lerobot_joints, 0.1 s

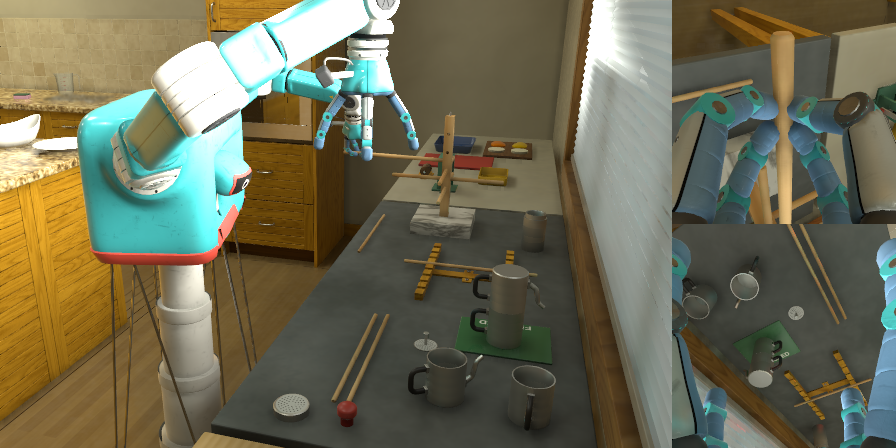R joints 109 80 -74 94 -63 111 133, 409 -348 463, 0 0 -100, 0 100 0, 126, tips 0 -73 123, 72 0 123, 0 72 123, -72 0 123. L joints 48 98 -56 98 -108 81 137, 407 642 225, 11 45 -88, -51 79 34, 11, tips 0 12 122, 13 0 122, 0 -13 122, -12 0 122. Torso joints 542. Base. Camera 389 -1304 664, -3 94 -33, 100 3 0
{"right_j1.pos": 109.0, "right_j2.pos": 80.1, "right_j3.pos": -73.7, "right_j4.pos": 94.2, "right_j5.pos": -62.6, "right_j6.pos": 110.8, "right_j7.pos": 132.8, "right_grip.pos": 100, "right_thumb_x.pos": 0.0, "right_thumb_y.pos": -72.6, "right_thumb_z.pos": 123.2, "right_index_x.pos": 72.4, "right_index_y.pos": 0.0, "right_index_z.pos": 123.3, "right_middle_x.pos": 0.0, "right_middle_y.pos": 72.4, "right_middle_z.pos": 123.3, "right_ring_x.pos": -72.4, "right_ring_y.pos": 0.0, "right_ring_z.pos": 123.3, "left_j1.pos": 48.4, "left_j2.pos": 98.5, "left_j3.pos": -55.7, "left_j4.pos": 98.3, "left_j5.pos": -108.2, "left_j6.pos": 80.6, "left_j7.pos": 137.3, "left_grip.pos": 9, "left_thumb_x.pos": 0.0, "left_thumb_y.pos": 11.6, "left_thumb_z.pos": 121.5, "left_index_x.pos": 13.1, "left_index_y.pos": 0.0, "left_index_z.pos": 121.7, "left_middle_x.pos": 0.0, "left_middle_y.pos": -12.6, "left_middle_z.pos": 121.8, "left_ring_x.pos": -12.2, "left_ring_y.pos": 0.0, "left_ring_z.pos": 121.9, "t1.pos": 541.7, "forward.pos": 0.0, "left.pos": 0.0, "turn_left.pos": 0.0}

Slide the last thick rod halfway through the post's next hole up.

{"right_j1.pos": 108.9, "right_j2.pos": 80.1, "right_j3.pos": -73.7, "right_j4.pos": 94.2, "right_j5.pos": -62.7, "right_j6.pos": 110.7, "right_j7.pos": 132.8, "right_grip.pos": 100, "right_thumb_x.pos": 0.0, "right_thumb_y.pos": -72.5, "right_thumb_z.pos": 123.2, "right_index_x.pos": 72.3, "right_index_y.pos": 0.0, "right_index_z.pos": 123.3, "right_middle_x.pos": 0.0, "right_middle_y.pos": 72.3, "right_middle_z.pos": 123.3, "right_ring_x.pos": -72.3, "right_ring_y.pos": 0.0, "right_ring_z.pos": 123.3, "left_j1.pos": 52.4, "left_j2.pos": 93.5, "left_j3.pos": -56.9, "left_j4.pos": 93.9, "left_j5.pos": -109.9, "left_j6.pos": 83.3, "left_j7.pos": 136.5, "left_grip.pos": 0, "left_thumb_x.pos": 0.0, "left_thumb_y.pos": 5.6, "left_thumb_z.pos": 119.5, "left_index_x.pos": -1.9, "left_index_y.pos": -1.0, "left_index_z.pos": 113.7, "left_middle_x.pos": 1.0, "left_middle_y.pos": 2.4, "left_middle_z.pos": 113.8, "left_ring_x.pos": 0.8, "left_ring_y.pos": -1.0, "left_ring_z.pos": 114.9, "t1.pos": 542.2, "forward.pos": 0.0, "left.pos": 0.0, "turn_left.pos": 0.0}
